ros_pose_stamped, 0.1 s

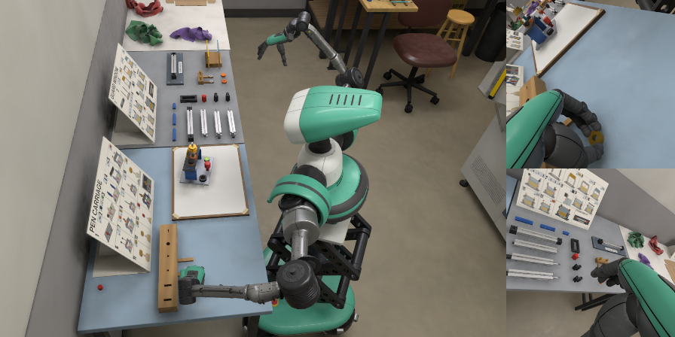R 404 -459 329, 0 1 -100, 100 0 0, 96, tips 15 -12 123, 21 106 124, 4 106 125, -13 107 122, -28 104 102. L 292 466 3, 0 0 -100, -37 93 0, 14, tips 15 -32 124, 24 -60 126, 6 -61 125, -10 -40 60, -21 -40 55. Base. Camera -44 1011 1286, 21 -65 -73, -92 -38 6
right_pose: {position: {x: 0.4037, y: -0.4592, z: 0.3285}, orientation: {x: -0.707, y: -0.707, z: -0.001, w: 0.004}}
right_gripper: {position: 0.0960}
right_thumb: {thumb_x: 0.0150, thumb_y: -0.0120, thumb_z: 0.1231}
right_index: {index_x: 0.0211, index_y: 0.1057, index_z: 0.1242}
right_middle: {middle_x: 0.0039, middle_y: 0.1063, middle_z: 0.1253}
right_ring: {ring_x: -0.0125, ring_y: 0.1067, ring_z: 0.1216}
right_little: {little_x: -0.0281, little_y: 0.1044, little_z: 0.1022}
left_pose: {position: {x: 0.2920, y: 0.4656, z: 0.0029}, orientation: {x: -0.189, y: 0.982, z: -0.001, w: 0.002}}
left_gripper: {position: 0.0141}
left_thumb: {thumb_x: 0.0150, thumb_y: -0.0316, thumb_z: 0.1242}
left_index: {index_x: 0.0243, index_y: -0.0605, index_z: 0.1258}
left_middle: {middle_x: 0.0062, middle_y: -0.0608, middle_z: 0.1249}
left_ring: {ring_x: -0.0097, ring_y: -0.0404, ring_z: 0.0603}
left_little: {little_x: -0.0211, little_y: -0.0396, little_z: 0.0547}
base: {forward: 0.0000, left: 0.0000, turn_left: 0.000}

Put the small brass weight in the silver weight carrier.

right_pose: {position: {x: 0.4039, y: -0.4589, z: 0.3285}, orientation: {x: -0.707, y: -0.707, z: -0.001, w: 0.004}}
left_pose: {position: {x: 0.2927, y: 0.4644, z: 0.0086}, orientation: {x: -0.188, y: 0.982, z: 0.000, w: 0.001}}
left_gripper: {position: 0.0000}
left_thumb: {thumb_x: 0.0167, thumb_y: -0.0431, thumb_z: 0.1212}
left_index: {index_x: 0.0229, index_y: -0.0535, index_z: 0.1237}
left_middle: {middle_x: 0.0060, middle_y: -0.0561, middle_z: 0.1231}
left_ring: {ring_x: -0.0098, ring_y: -0.0405, ring_z: 0.0580}
left_little: {little_x: -0.0211, little_y: -0.0406, little_z: 0.0533}
base: {forward: -0.0001, left: 0.0001, turn_left: 0.000}
